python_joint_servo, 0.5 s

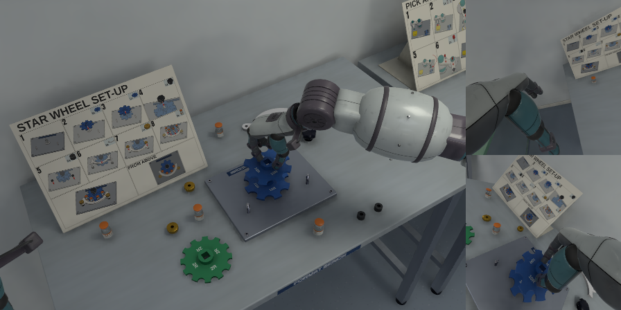R joints 142 79 -99 102 81 -61 22, 754 -501 106, 1 -1 -100, 100 8 1, 15, tips 21 32 153, 23 80 155, 9 55 79. L joints 143 43 -76 102 75 -93 57, 778 144 314, 0 1 -100, -100 -1 0, 119, tips 22 14 152, 30 -130 154, 6 -130 154. Torso joints 290. Camera 267 107 946, 49 -49 -72, -75 -66 -6
right.servo_j([2.484, 1.375, -1.734, 1.789, 1.415, -1.060, 0.381])
right.gripper.move(0.015)
right.move_thumb(0.021, 0.032, 0.153)
right.move_index(0.023, 0.080, 0.155)
right.move_middle(0.009, 0.055, 0.079)
left.servo_j([2.488, 0.751, -1.328, 1.778, 1.313, -1.628, 0.991])
left.gripper.move(0.119)
left.move_thumb(0.022, 0.014, 0.152)
left.move_index(0.030, -0.130, 0.154)
left.move_middle(0.006, -0.130, 0.154)
torso.move(0.290)

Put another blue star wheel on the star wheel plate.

right.servo_j([2.476, 1.379, -1.735, 1.792, 1.410, -1.046, 0.391])
right.gripper.move(0.000)
right.move_thumb(0.023, 0.048, 0.149)
right.move_index(0.026, 0.065, 0.150)
